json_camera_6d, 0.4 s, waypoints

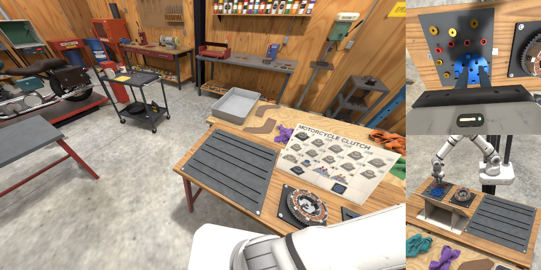R 702 379 511, -1 74 67, -85 -36 38, 24. Base. Camera 1584, 0 -74 -68
{"arm": {"position": [0.702, 0.379, 0.511], "rotation": [-0.521, 0.567, -0.638, -0.854, -0.356, 0.381], "gripper": 0.024}, "base": [0.000, 0.000, 0.000]}

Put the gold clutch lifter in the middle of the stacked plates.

{"arm": {"position": [0.780, 0.431, 0.492], "rotation": [-0.500, 0.583, -0.641, -0.866, -0.336, 0.370], "gripper": 0.024}, "base": [0.001, 0.000, 0.000]}
